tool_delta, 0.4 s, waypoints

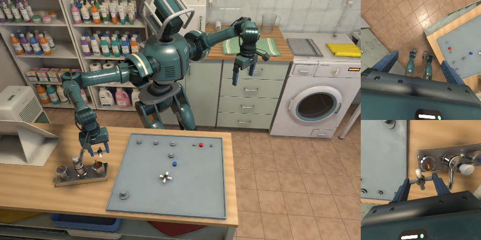R -374 833 711, 1 100 1, -96 1 -26, 57. L 282 645 991, 0 100 0, -75 0 -66, 110. Base. Camera 1837, -1 68 74, 100 2 0

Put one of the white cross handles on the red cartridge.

R513527507499501515485 B500500500
